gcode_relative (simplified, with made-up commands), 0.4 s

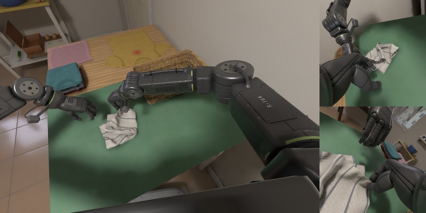R 506 120 843, 0 1 -100, 46 89 1, 0, tips 12 29 104, 16 39 105, 4 41 106, -11 38 102, -23 39 92. L 453 242 877, 0 0 -100, -5 100 0, 34, tips 13 -16 104, 18 -62 105, 3 -62 105, -11 -63 102, -23 -64 91. Base. Head -8 55. Camera 125 -8 1374, 57 -8 -82, -14 -99 0

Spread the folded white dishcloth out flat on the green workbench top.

T1 G91 G1 X-5.9 Y-15.4 Z13.4 A0.0 B0.0 C0.0 S0.3
T1 M100 (thumb) -0.3 -1.2 0.2
T1 M100 (index) 0.0 0.9 0.5
T2 G91 G1 X0.0 Y0.0 Z0.0 A0.0 B0.0 C0.0 S33.5
